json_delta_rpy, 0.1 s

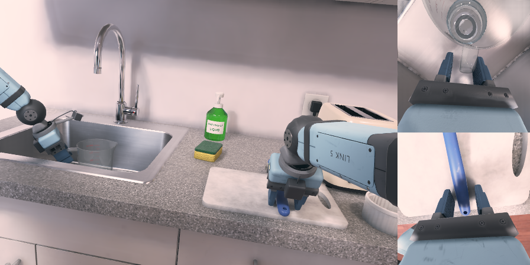R 709 53 942, 29 30 -91, 71 -70 0, 44. L 410 664 848, 49 -8 -87, -16 -99 0, 42. Camera 207 -271 1234, 59 76 -29, 80 -59 10

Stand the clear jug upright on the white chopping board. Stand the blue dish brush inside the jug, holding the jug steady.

{"right": {"position": {"x": 0.0, "y": 0.3, "z": -0.5}}, "left": {"position": {"x": 0.6, "y": 0.1, "z": -2.9}}}
